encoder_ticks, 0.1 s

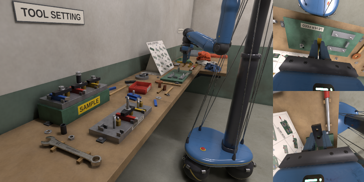R joints -7 -9 121 0 -112 -83, 369 -183 127, 0 0 -100, -100 0 0, 27. L joints -32 -6 118 0 -112 32, 341 49 127, 0 0 -100, 0 100 0, 11. Torso joints 826. Base. Camera 53 1560 375, 41 -85 -33, -90 -44 3
1969,1951,3420,2045,774,1103,27,1683,1982,3388,2050,773,2415,11,826,0,0,2048

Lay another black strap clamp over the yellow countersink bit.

1966,1950,3421,2045,772,1106,19,1686,1980,3391,2051,773,2413,8,826,0,18,2048
